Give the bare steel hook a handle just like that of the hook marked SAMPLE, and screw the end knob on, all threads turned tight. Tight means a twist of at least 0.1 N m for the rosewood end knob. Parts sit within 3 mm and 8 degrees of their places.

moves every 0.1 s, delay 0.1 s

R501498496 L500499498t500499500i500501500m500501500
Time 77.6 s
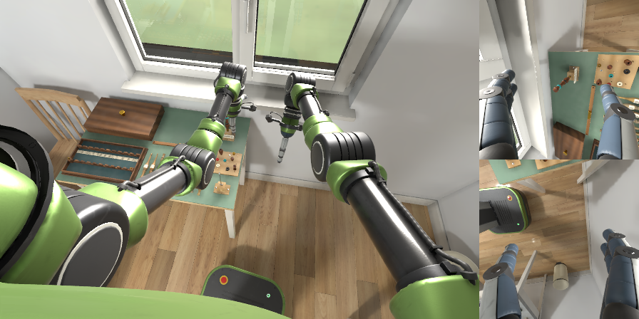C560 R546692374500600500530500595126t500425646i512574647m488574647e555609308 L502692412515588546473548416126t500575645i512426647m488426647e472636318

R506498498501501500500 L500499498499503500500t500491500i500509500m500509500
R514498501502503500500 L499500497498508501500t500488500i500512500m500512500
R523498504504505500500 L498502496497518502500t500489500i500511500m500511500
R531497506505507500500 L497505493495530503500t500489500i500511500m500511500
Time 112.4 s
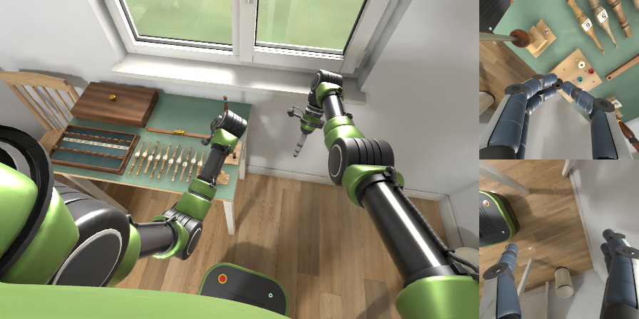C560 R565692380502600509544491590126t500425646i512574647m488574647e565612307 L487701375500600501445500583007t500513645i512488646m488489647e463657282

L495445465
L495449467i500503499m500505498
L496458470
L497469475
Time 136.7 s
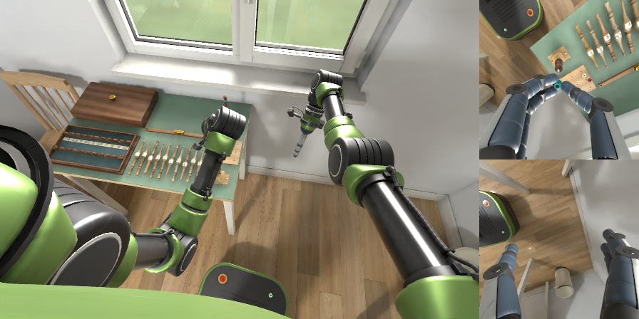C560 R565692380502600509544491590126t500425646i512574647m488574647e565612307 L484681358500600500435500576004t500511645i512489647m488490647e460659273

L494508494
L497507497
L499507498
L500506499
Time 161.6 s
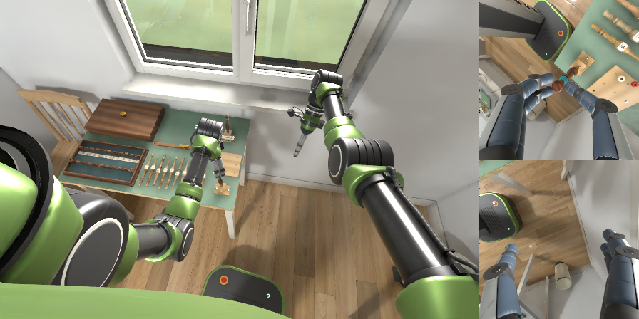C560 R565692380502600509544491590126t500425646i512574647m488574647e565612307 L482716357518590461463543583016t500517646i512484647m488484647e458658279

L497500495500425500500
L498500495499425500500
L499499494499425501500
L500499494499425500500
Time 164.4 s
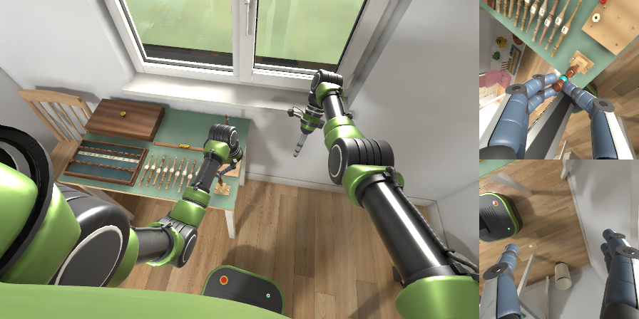C560 R565692380502600509544491590126t500425646i512574647m488574647e565612307 L484716356461591487587542528008t500513646i512488647m488489647e460659277

L500499497500517500500i500508497m500507498
L500499496500534500500t500493498
L500499494501552500500
L500499494501566500500
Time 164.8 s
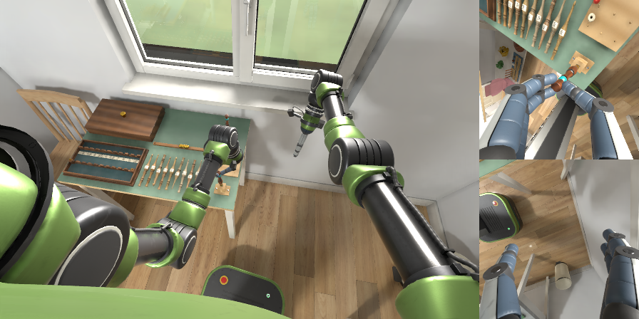C560 R565692380502600509544491590126t500425646i512574647m488574647e565612307 L483716356459591493590542514006t500512645i512488647m488489646e460659276

L499499493501573500500
L498500494500575500500
L497500495500575501500
L496500496500575501500
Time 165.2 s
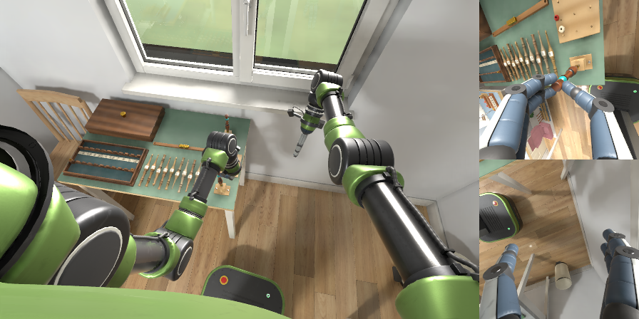C560 R565692380502600509544491590126t500425646i512574647m488574647e565612307 L483716355466591525574542448006t500512645i512488647m488489646e457660270

L496499497500575500500
L496499497500575500500
L495499498500575500500
L496499499500576501500
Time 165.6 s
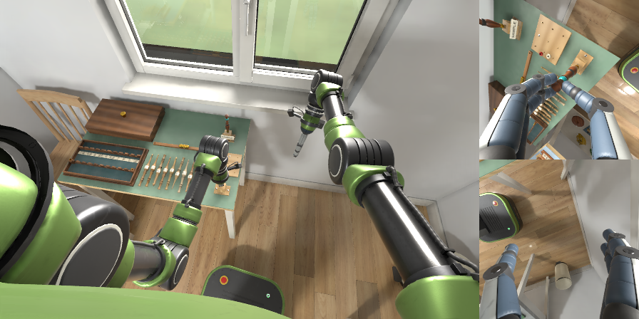C560 R565692380502600509544491590126t500425646i512574647m488574647e565612307 L482716355496590543510543410006t500512645i512488647m488489646e455661265

L496499500500576501500
L496499501500576501500
L497500502500575501500
L497499503500575501500
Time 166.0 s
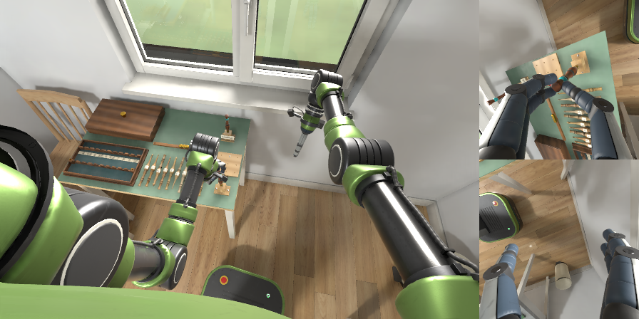C560 R565692380502600509544491590126t500425646i512574647m488574647e565612307 L482716355526590534447543427006t500512645i512488647m488489646e455661266

L499499503501575501500
L499499503501576500500
L500499503501576500500
L501499503501576500500
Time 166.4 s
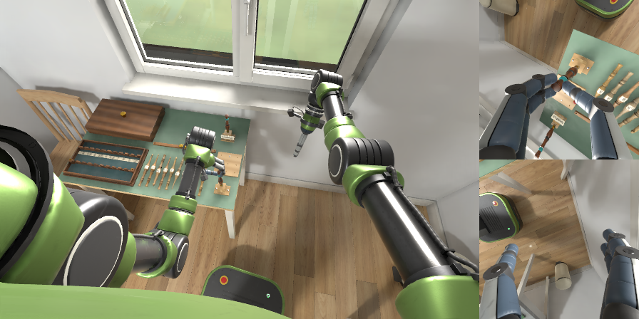C560 R565692380502600509544491590126t500425646i512574647m488574647e565612307 L482716356543590499410543502006t500512645i512488647m488489646e456660271

L503499503501575501500
L504499503501575501500
L505499502501575501500
L504499501501569500500
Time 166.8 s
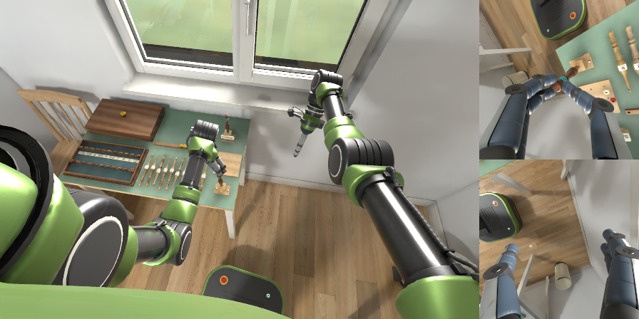C560 R565692380502600509544491590126t500425646i512574647m488574647e565612307 L482716357531590470435543563006t500512645i512488647m488489646e458659278

L503499500501558500500
L502499500501541500500
hold
hold
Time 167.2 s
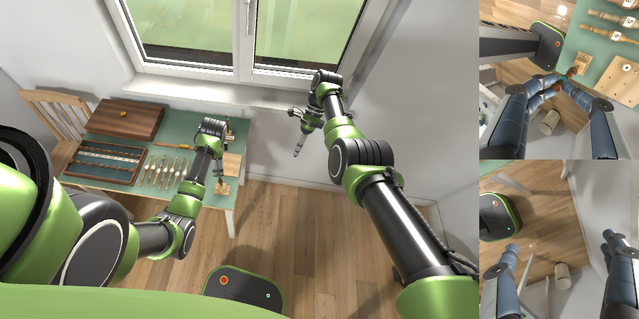C560 R565692380502600509544491590126t500425646i512574647m488574647e565612307 L482716357500591458500542591006t500512645i512488647m488489646e459658281

L500499498500502499500
hold
hold
hold
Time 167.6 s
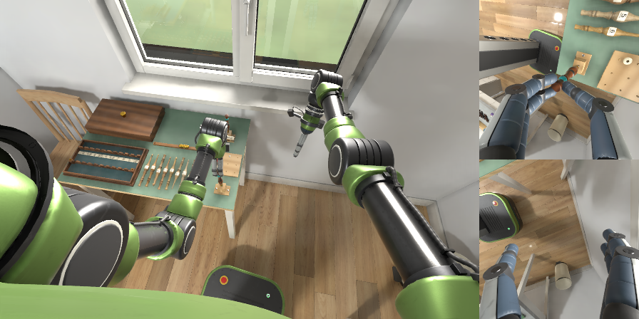C560 R565692380502600509544491590126t500425646i512574647m488574647e565612307 L483716357497591458507542590006t500512645i512488647m488489646e459658281

Lt500494498i500506498m500504499
Lt500498499i500502499m500501499
Lt500501500i500499500m500499500
Lt500502500i500498500m500498500
Lt500503500i500497500m500497500
Lt500504500i500497500m500496500
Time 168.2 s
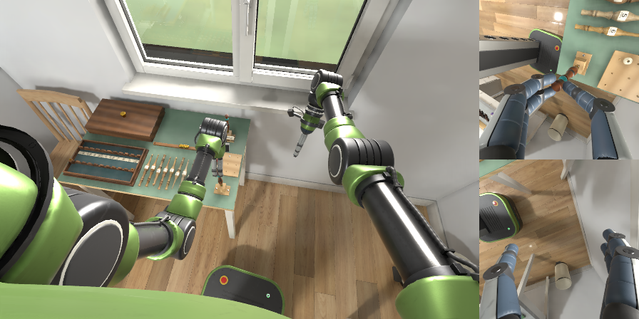C560 R565692380502600509544491590126t500425646i512574647m488574647e565612307 L482716357497591458507542590009t500514646i512487647m488488647e459658281

Li500497500
hold
L500500499500499500500
L499500499500489500500m500499500
L498499499500477500500
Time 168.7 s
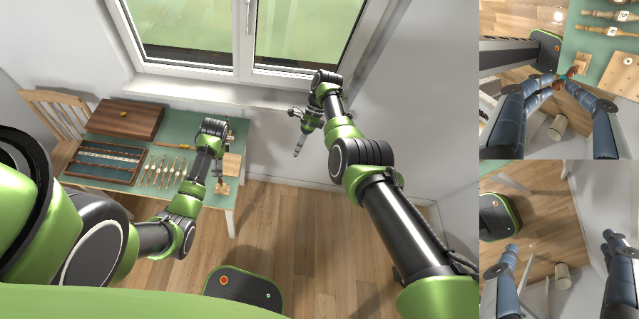C560 R565692380502600509544491590126t500425646i512574647m488574647e565612307 L482716357497591458507542590016t500518646i512483647m488484647e459658281

L497499498500459500500
L496499497500445500500
L495499497500435500500
L496499496500431501500
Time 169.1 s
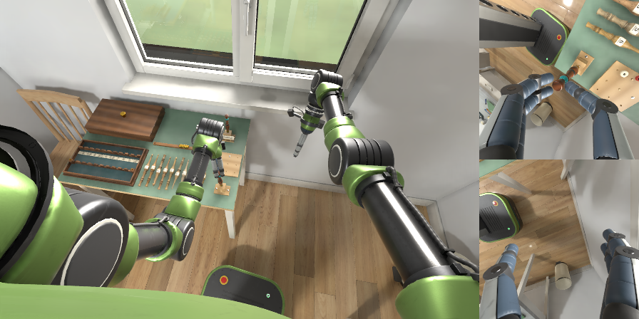C560 R565692380502600509544491590126t500425646i512574647m488574647e565612307 L482717357513590459474543587017t500518646i512483647m488484647e458658280

L497499495499430501500
L497499495499430500500
L498500495499430500500
L499500495500430500500
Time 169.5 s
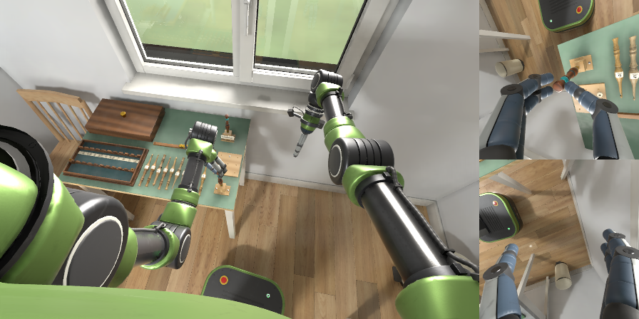C560 R565692380502600509544491590126t500425646i512574647m488574647e565612307 L481716356538590480420543543017t500518646i512483647m488484647e457659275

L500500494500430501500
L501499494500430500500
L502499494499430500500
L503499495499430500500
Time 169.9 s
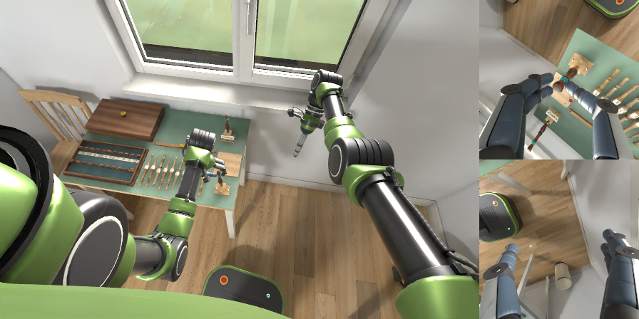C560 R565692380502600509544491590126t500425646i512574647m488574647e565612307 L482716355541590513414543473017t500518646i512483647m488484647e455660268

L503500496499430500500
L504500497499430500500
L504500497499429500500
L505499498499429500500
